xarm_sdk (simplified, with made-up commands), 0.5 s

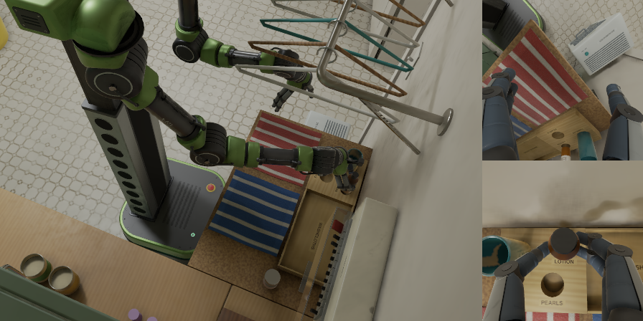R 717 -10 986, 56 -1 -83, 0 -100 2, 30, tips 0 -23 145, 12 25 147, -12 24 147. L 455 235 1011, -1 -2 -100, 76 64 -2, 126, tips 0 75 145, 12 -74 147, -12 -74 147. Base. Camera 496 -760 2285, -10 47 -87, 96 29 4
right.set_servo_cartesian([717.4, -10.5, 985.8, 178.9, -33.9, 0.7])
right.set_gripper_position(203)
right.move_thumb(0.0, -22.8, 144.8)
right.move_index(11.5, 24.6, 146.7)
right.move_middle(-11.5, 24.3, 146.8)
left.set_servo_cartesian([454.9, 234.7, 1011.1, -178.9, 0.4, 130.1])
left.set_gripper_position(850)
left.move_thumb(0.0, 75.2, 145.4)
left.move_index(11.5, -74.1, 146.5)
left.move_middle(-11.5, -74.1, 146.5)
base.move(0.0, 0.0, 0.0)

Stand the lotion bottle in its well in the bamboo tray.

right.set_servo_cartesian([718.5, -9.7, 979.5, 179.2, -34.5, 0.6])
right.set_gripper_position(105)
right.move_thumb(0.0, -13.1, 141.7)
right.move_index(11.5, 16.5, 144.6)
right.move_middle(-11.5, 16.2, 144.7)
left.set_servo_cartesian([455.0, 234.7, 1011.0, -178.8, 0.3, 130.1])
base.move(0.1, -0.1, 0.0)
